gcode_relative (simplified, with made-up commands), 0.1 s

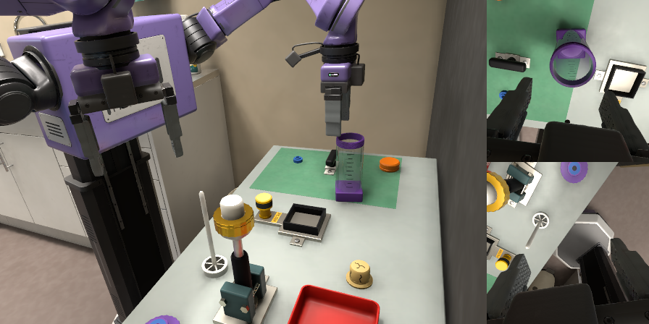R 410 -216 253, 0 0 -100, -54 -84 0, 94. L 515 184 172, 0 0 -100, 23 -97 0, 79. Base. Camera 798 -452 436, -59 68 -44, 79 61 -11

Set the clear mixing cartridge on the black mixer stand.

T2 G91 G1 X7.7 Y1.1 Z-5.2
